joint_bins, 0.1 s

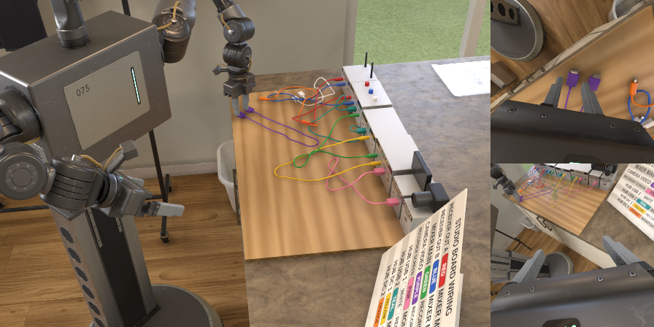R joints -43 130 45 129 -16 24 94, 432 -142 358, 4 75 -66, 100 -6 0, 110. L joints 63 125 -120 128 -37 -16 78, 34 566 44, 0 0 -100, 5 100 0, 36. Torso joints 863. Base. Camera 1078 -602 1028, -52 59 -62, 77 63 -6

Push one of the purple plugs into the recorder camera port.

128 128 128 128 128 128 128 255 130 126 124 126 131 127 127 82 128 128 128 128
